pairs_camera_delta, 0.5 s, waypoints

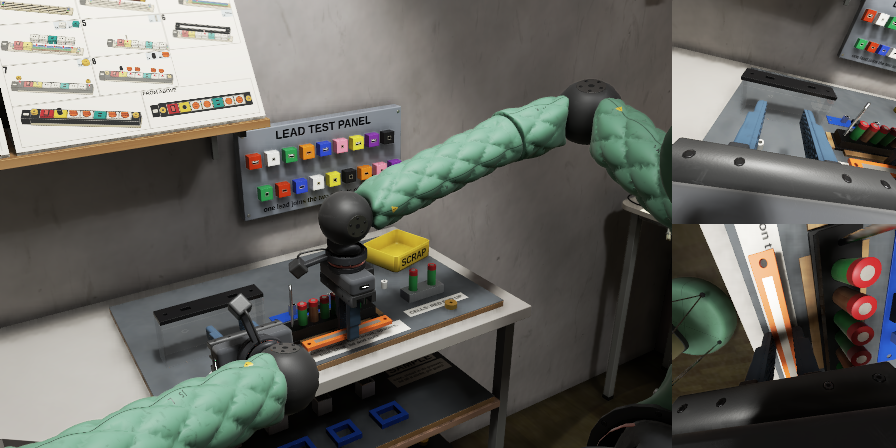R 21 182 1145, 3 92 39, -49 -32 81, 21. L -165 162 1007, -48 -16 86, 87 -21 45, 41. Camera 656, -3 -92 -39

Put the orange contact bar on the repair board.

R: position x=+0 y=+17 z=+7 rotation rx=+0.0 ry=-0.1 rz=+0.1 grip=+15 | L: position x=+0 y=+0 z=+0
